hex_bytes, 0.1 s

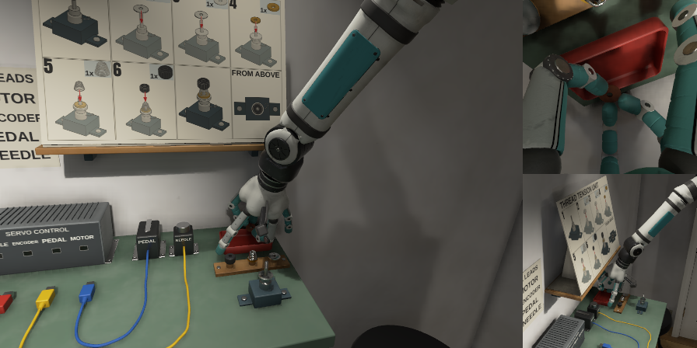R -7 331 609, -25 89 38, -50 -45 74, 19, tips 0 -17 133, 89 -29 145, 10 14 133, -11 14 133, -89 -29 146. Camera 368, 2 31 95, 100 -5 0

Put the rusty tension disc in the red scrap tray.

800800800800800800E6D8007CD82080080080081A82781A7E682781A800800800
